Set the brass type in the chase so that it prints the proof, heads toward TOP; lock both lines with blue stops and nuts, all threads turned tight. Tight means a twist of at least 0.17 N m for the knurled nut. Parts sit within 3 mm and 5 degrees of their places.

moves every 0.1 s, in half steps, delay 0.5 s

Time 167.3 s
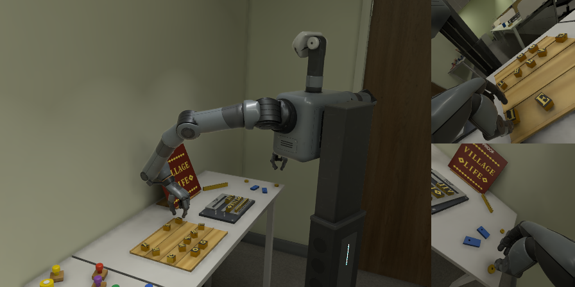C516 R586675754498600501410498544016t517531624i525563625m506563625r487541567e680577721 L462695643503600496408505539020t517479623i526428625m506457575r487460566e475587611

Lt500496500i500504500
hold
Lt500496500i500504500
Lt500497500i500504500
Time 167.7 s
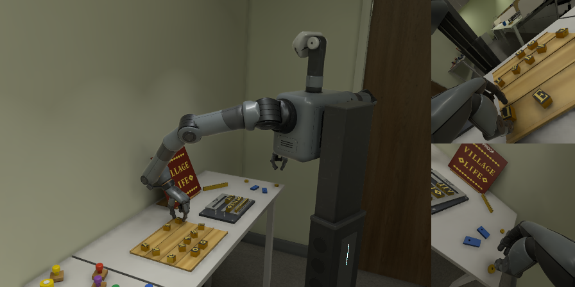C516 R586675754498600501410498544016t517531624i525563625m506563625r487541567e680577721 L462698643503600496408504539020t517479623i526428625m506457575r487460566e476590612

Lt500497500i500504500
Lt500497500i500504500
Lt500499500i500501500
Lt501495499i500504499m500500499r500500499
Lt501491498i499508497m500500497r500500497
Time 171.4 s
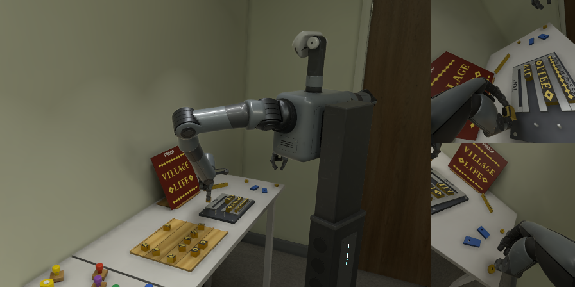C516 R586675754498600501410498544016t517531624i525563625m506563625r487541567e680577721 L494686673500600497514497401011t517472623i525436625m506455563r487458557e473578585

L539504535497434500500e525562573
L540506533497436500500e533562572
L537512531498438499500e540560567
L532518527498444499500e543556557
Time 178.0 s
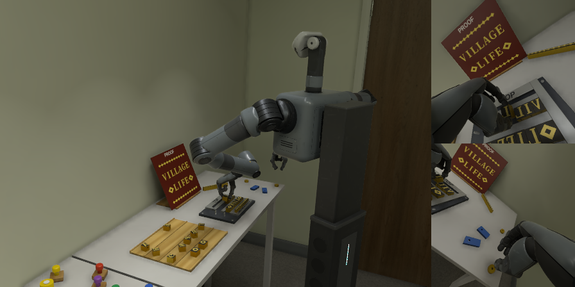C516 R586675754498600501410498544016t517531624i525563625m506563625r487541567e680577721 L514692692504600499597496474011t516473624i525435625m506455563r486457557e487612616

L496502499496514492500
L496506499498512493500
L498510499
L500510500
L502510501e502500507
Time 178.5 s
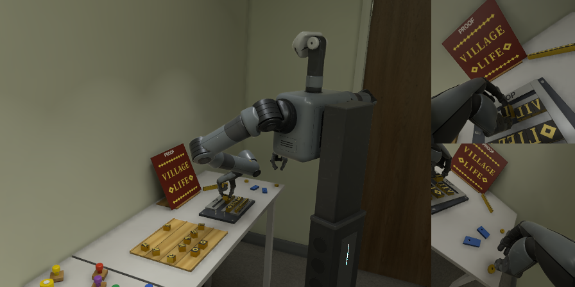C516 R586675754498600501410498544016t517531624i525563625m506563625r487541567e680577721 L514692691504600499596495474011t516473624i525435625m506455563r486457557e487612616

L502510501
L502510501
L499508502
L500506503502500504500
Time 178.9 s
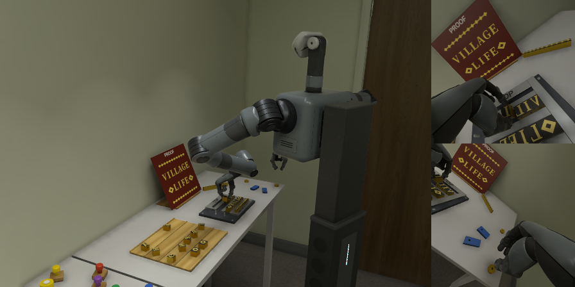C516 R586675754498600501410498544016t517531624i525563625m506563625r487541567e680577721 L514693691509600497594491467011t516473624i525435625m506455563r486457557e485611614

L503506503504500508500t503489497
L506510500505500512500
L507514498505500512500
L499500502498500499500
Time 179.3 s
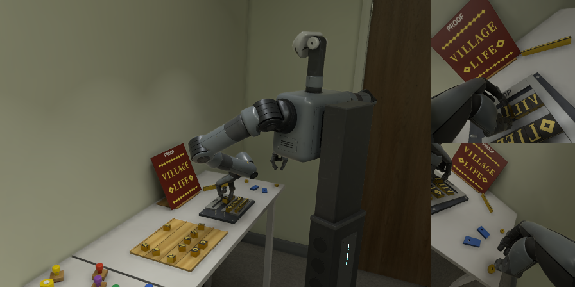C516 R586675754498600501410498544016t517531624i525563625m506563625r487541567e680577721 L514696691509600496594491467011t516473624i525435625m506455563r486457557e486611615

L497498503
hold
hold
hold
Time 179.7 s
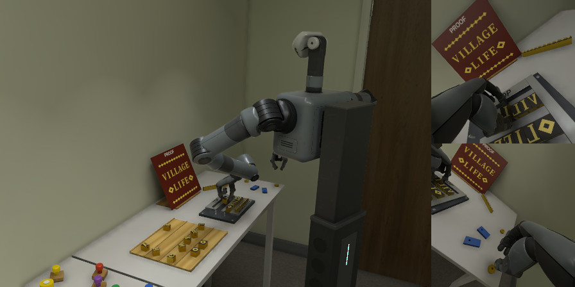C516 R586674754498600501410498544016t517531624i525563625m506563625r487541567e680577721 L514697692503600499594497467011t516473623i525436624m506455563r486457557e487613616

hold
L502492501
L502482501
L500476503
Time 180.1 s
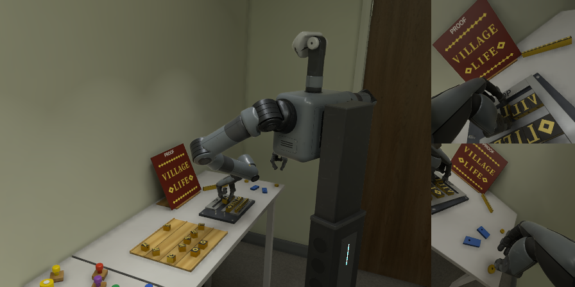C516 R586675754498600501410498544016t517531624i525563625m506563625r487541567e680577721 L514697692504600498594496467011t516473623i525435625m506455563r486457557e487613616

L502478501
L500486500
hold
hold
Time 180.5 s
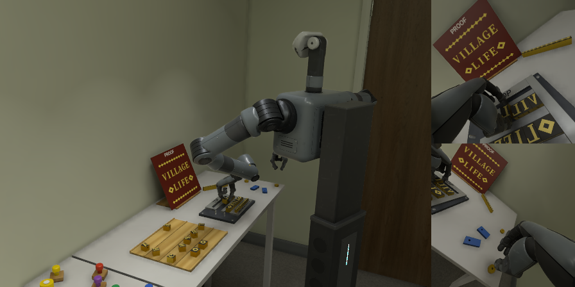C516 R586675754498600501410498544016t517531624i525563625m506563625r487541567e680577721 L514696692504600498594496467011t517472623i525435625m506455563r486457557e487613616

hold
hold
hold
L500498497
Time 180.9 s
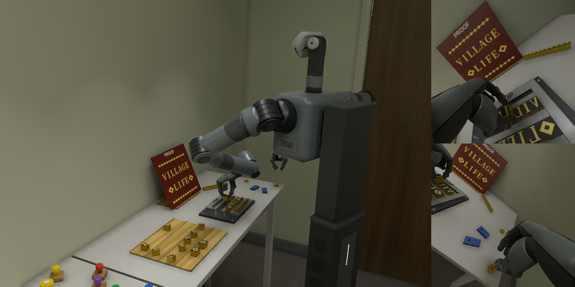C516 R586675754498600501410498544016t517531624i525563625m506563625r487541567e680577721 L514692692504600498594496467011t517472623i525435625m506455563r486457557e486612616

hold
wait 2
L497484500
L489470504
L461468512502496501500e484476497
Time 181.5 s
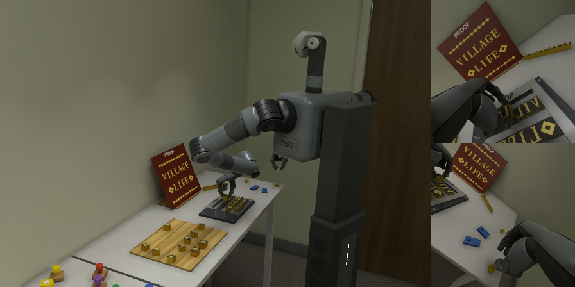C516 R586675754498600501410498544016t517531624i525563625m506563625r487541567e680577721 L514692692504600498594496467011t517472623i525435625m506455563r486457557e486612616

L434478520502492504500e483472499
L413494526502488504500e489480501
L406512528503486505500e496492505
L418534526503484505500e507506511
L439546520503486505500
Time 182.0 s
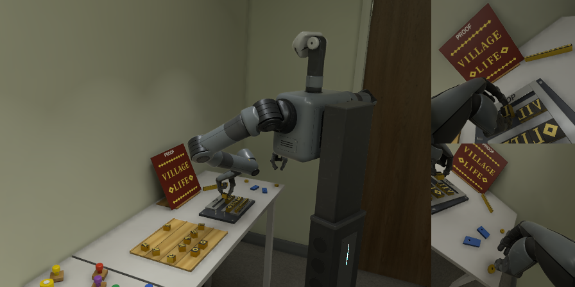C516 R586675754498600501410498544016t517531624i525563625m506563625r487541567e680577721 L513689692504600498594496467011t517472623i525435625m506455563r486457557e485610615

L465546510502492504500
L487536503500496503500
L497518500
L500506500
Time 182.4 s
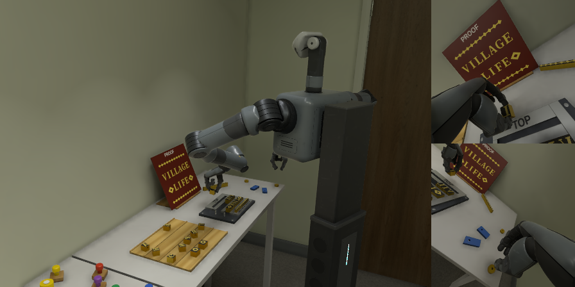C516 R586675754498600501410498544016t517531624i525563625m506563625r487541567e680577721 L496688697501600500597500475011t517472623i525435625m506455563r486457557e483606615

hold
hold
hold
L501502498
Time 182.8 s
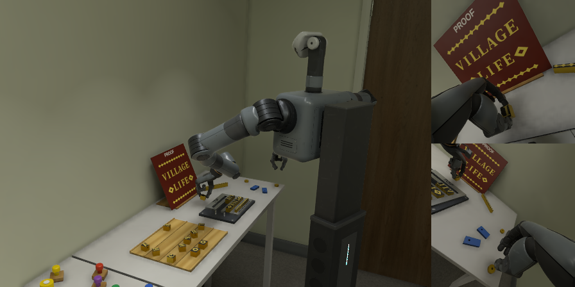C516 R586675754498600501410498544016t517531624i525563625m506563625r487541567e680577721 L487697700498600501598502482011t517472623i525435625m506455563r486457557e486610618

L501508498
L500510500
L500510500
L501508498
L501510498
